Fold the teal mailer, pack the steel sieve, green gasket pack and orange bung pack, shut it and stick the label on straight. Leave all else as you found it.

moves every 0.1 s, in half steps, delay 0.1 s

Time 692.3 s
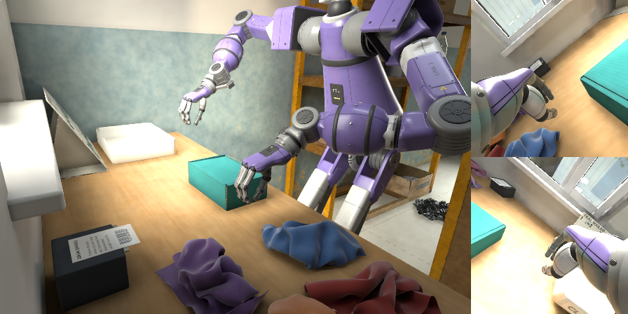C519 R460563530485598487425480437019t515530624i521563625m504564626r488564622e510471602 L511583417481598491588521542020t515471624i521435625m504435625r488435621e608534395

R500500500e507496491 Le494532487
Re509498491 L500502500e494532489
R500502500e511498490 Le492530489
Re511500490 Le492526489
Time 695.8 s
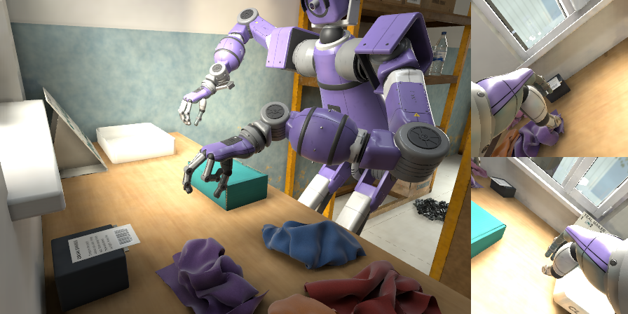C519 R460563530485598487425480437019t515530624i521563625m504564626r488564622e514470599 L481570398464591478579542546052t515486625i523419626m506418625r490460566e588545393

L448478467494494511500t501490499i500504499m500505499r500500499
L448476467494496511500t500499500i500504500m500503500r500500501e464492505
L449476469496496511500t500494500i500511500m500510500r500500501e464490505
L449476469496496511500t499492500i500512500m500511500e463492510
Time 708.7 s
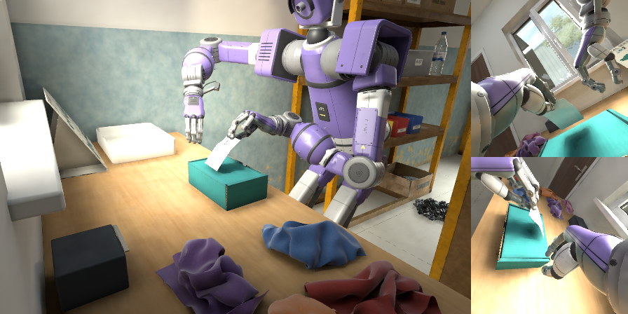C519 R470568492500600500508500400022t515528624i521565625m504566625r488566622e475503587 L499561471431553451543585531000t514458624i524448624m506447625r490457556e593579449

Re505538507 Lt502476489m499512493
Lt503476489
R500496498 Li497512494
Lt504475488m501513492
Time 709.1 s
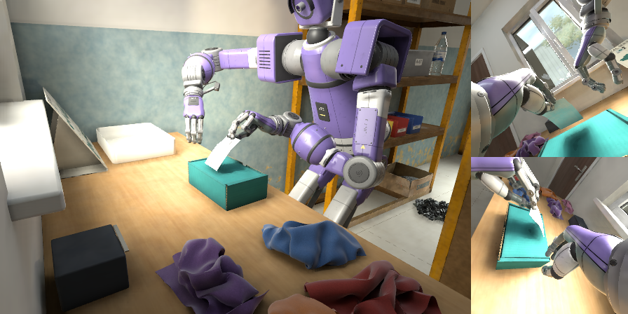C519 R470568492500600500508500400022t515528624i521565625m504566625r488566622e476508588 L499560471431553451543585531000t513458624i523448624m503448625r490457556e593579449

Lt505474488i498513494m502514492
hold
R501500496500494498500 L496502499498498498500t505473487
R503502491500488498500 L490504498495498497500m502514492
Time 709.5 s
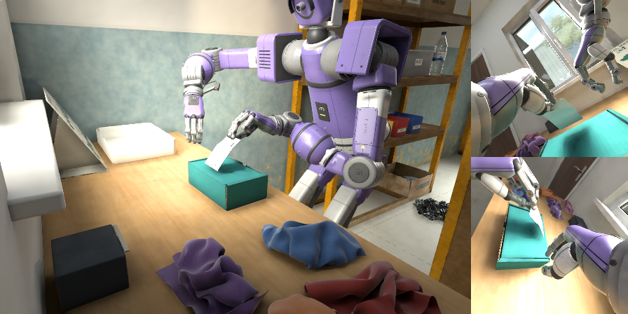C519 R470568492500600500509500400022t515528624i521565625m504566625r488566622e476508587 L499560471431553451543585530000t513458624i524448624m503448625r490457556e593579449

R502504488500484500500 L488506498t505472486i496513493
R502504488498482500500e491496483 L492506499
R502502488500482500500e488488477 L496506501
R502502488500482500500e488488477 L500508500
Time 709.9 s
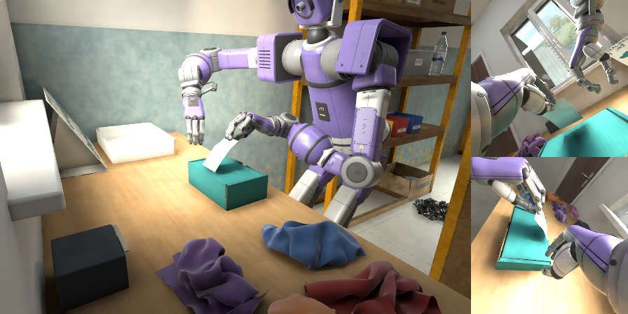C519 R470569489500600499521499402022t515528624i521565625m504566625r488566622e474507584 L497562471432553450544585529000t513457624i522448624m504448625r490457556e592579449

R504504487500482500500 L505512503
R502502488500482500500 L511518506
R502504488500484500500 L516524512
R502504488500484500500e493494479 L520528513
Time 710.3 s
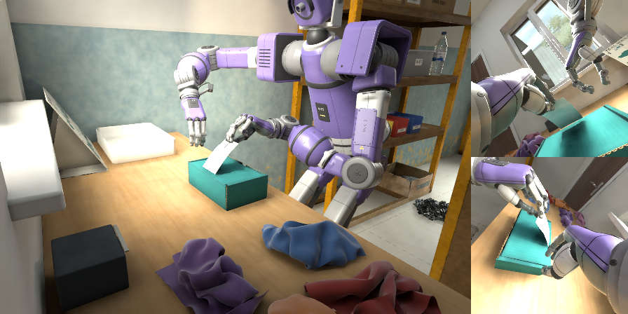C519 R471569487500600500534500406022t515528624i521565625m504566625r488566622e472506579 L499565472432553450544585529000t513457624i522448624m504448625r490457556e594579450

R502502488500482500500e490488473 L518530513
R502502488500482500500e490488473 L516532512
R504504489500482500500 L514532510498500498500
R502500488500484500500 L511530506
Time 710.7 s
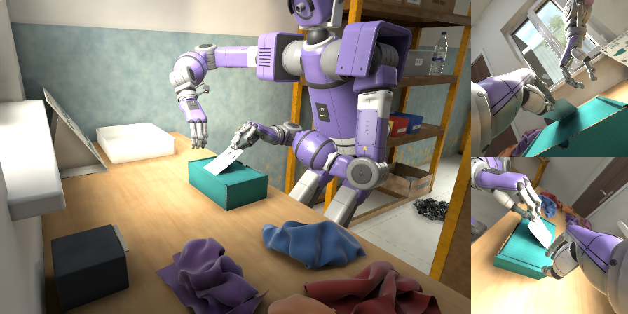C519 R472570484500600500546500411022t515528624i521565625m504566625r488566622e470505574 L502571474432553450544585529000t513457624i522448624m504448625r490457556e597580451

R504504487500484500500e494496477 L507534505e508494497
R502502490500488500500e495492481 L505532503
Re496492486 L502522502
R500502500500498500500
